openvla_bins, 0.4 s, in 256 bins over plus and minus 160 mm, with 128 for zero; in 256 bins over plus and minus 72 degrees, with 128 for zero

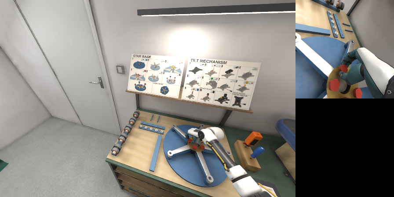R 315 313 771, 1 82 57, -50 -49 71, 19, tips 15 31 123, 24 64 125, 5 66 125, -10 42 57, -21 41 52. Base. Head -13 35. Camera 817, 0 -82 -58

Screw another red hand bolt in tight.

128 128 128 128 182 167 16 127 117 132 128 134 129 129 132 129 127 128 127 128 128 127 128 128 128 128 128
